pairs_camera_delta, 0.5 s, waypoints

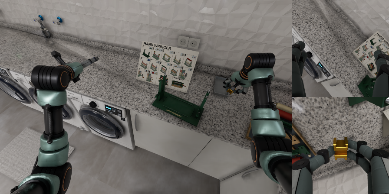R 458 -41 718, 16 38 91, -69 -62 38, 20, tips 0 -18 144, 12 19 146, -12 18 146. L -287 -133 609, -7 -34 94, 87 -48 -11, 126, tips 0 75 145, 12 -74 147, -12 -74 147. Base. Head 0 49. Camera 757, 0 -66 -75

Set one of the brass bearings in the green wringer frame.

R: position x=-110 y=-29 z=-22 rotation rx=-4.2 ry=-6.7 rz=-11.2 grip=-15 thumb thumb_x=+0 thumb_y=+14 thumb_z=-6 index index_x=+0 index_y=-11 index_z=-4 middle middle_x=+0 middle_y=-11 middle_z=-4 | L: position x=-1 y=+0 z=+0 | base forward=+0 left=+0 turn_left=+0.0 | head pan=-0.1 tilt=-0.1
